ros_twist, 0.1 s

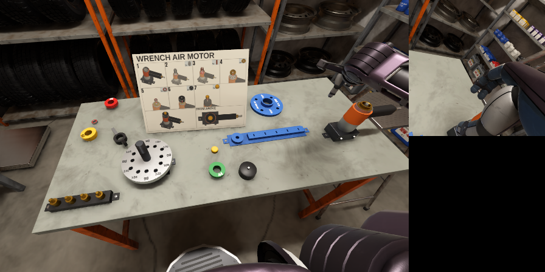R 451 -546 234, 16 -16 -97, 54 -81 22, 42, tips 13 12 105, 20 67 105, 5 66 105, -9 34 55, -18 34 49. Base. Camera 122 -24 583, 59 -17 -79, -28 -96 0

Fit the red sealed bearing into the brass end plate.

twist: {linear: {x: 0.042, y: 0.154, z: 0.002}, angular: {x: -0.34, y: -0.35, z: 0.46}}
gripper: {position: 0.042}
thumb: {thumb_x: 0.000, thumb_y: 0.000, thumb_z: 0.000}
index: {index_x: 0.000, index_y: 0.000, index_z: 0.000}
middle: {middle_x: 0.000, middle_y: 0.000, middle_z: 0.000}
ring: {ring_x: 0.000, ring_y: 0.000, ring_z: 0.000}
little: {little_x: 0.000, little_y: 0.000, little_z: 0.000}
cmd_vel: {linear: {x: 0.000, y: 0.000}, angular: {z: 0.00}}
